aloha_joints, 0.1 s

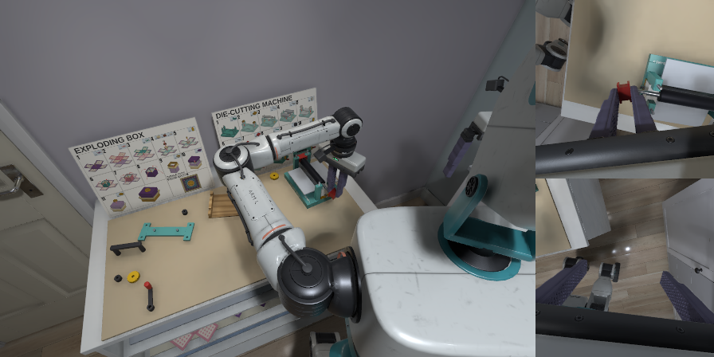R joints 123 51 -95 111 -63 102 -119, 380 -221 257, 0 0 -100, 2 -100 0, 128. L joints 92 33 -85 103 93 -95 26, 438 115 115, 0 -1 -100, 70 72 -1, 21. Torso joints 349. Base. Camera -136 272 784, 68 6 -73, 3 -100 -6
[1.598, 0.571, -1.477, 1.799, 1.626, -1.664, 0.462, 0.16, 2.141, 0.895, -1.654, 1.941, -1.099, 1.775, -2.080, 1.00, 0.349, 0.000, 0.000, 0.000]

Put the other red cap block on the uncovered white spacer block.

[1.638, 0.559, -1.449, 1.694, 1.649, -1.719, 0.199, 0.01, 2.141, 0.895, -1.654, 1.941, -1.099, 1.775, -2.080, 1.00, 0.349, 0.000, 0.000, 0.000]
